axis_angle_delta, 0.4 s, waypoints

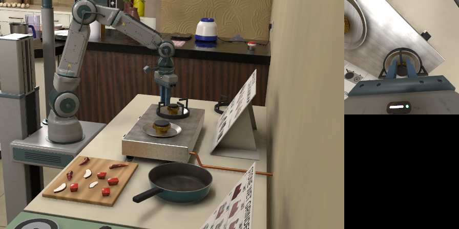R 463 123 150, 2 1 -100, -72 69 -1, 24. Base. Camera 862 -1668 719, -19 93 -32, 98 22 4

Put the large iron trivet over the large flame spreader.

position: 1.2 2.1 2.5; rotation: 0.75 -0.67 0.00 1.2; gripper: 2.4
base: 0.0 0.0 0.0
